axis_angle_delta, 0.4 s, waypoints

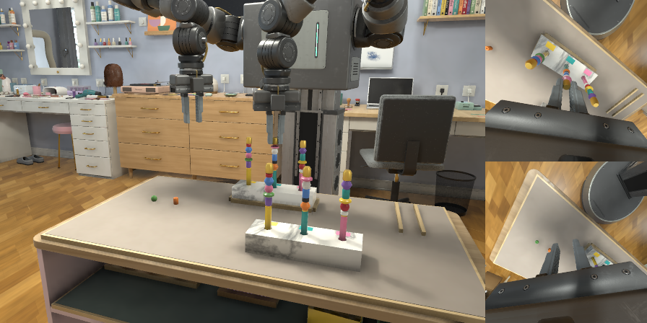R 417 -183 216, -1 -1 -100, -87 49 1, 26. L 418 70 180, 0 0 -100, -51 86 0, 14. Base. Camera 1245 423 355, -85 -46 -25, -48 88 0

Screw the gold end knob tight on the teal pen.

right position: 0.0 0.0 0.0
left position: 0.0 0.0 0.0; rotation: -0.01 0.02 1.00 2.0; gripper: 2.9
base: 0.0 0.0 0.0
